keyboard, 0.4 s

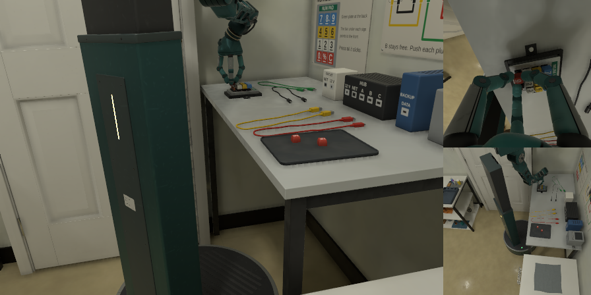R 27 211 1274, 0 100 0, 86 0 -51, 16, tips 0 -15 153, 15 9 152, -14 8 152. Base. Camera 269, -2 36 93, 100 4 0

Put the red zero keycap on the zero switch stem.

> f1 z5 thumb 0 -4 0 index 3 2 0 middle -4 2 0
